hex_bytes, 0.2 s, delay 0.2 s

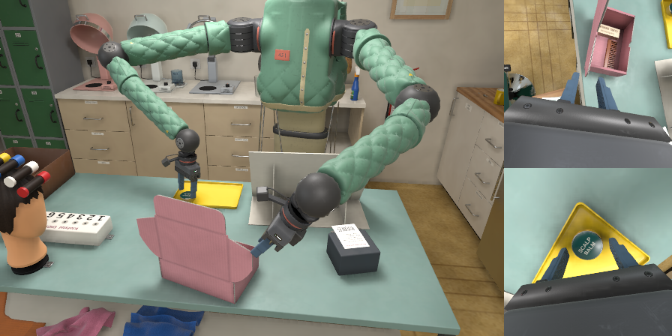R -257 721 1230, -8 99 -6, -66 -1 75, 75. L 17 537 665, -53 81 26, 42 -1 91, 33. Base. Camera 1638, 0 45 89, 100 0 0

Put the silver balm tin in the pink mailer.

7FC80482D800800800514800800800800800800B3B800800800
